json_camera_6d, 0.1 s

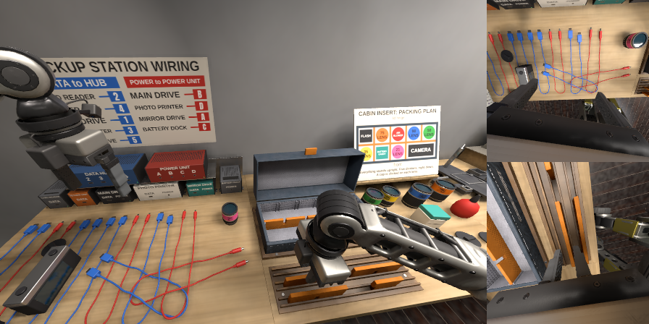R 152 256 382, -1 82 57, 12 56 -82, 22. L -304 51 339, 0 82 57, 99 8 -12, 110. Base. Head 9 34. Camera 507, 0 -82 -57
{"right": {"position": [0.152, 0.256, 0.382], "rotation": [0.993, -0.064, 0.104, 0.122, 0.562, -0.818], "gripper": 0.022}, "left": {"position": [-0.304, 0.051, 0.339], "rotation": [0.148, -0.560, 0.815, 0.989, 0.083, -0.123], "gripper": 0.110}, "base": [0.000, 0.000, 0.000], "head": [0.149, 0.601]}

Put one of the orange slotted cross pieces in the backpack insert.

{"right": {"position": [0.152, 0.262, 0.386], "rotation": [0.992, -0.064, 0.104, 0.122, 0.562, -0.818], "gripper": 0.022}, "left": {"position": [-0.304, 0.051, 0.339], "rotation": [0.148, -0.560, 0.815, 0.989, 0.083, -0.123], "gripper": 0.110}, "base": [0.000, 0.000, 0.000], "head": [0.147, 0.600]}
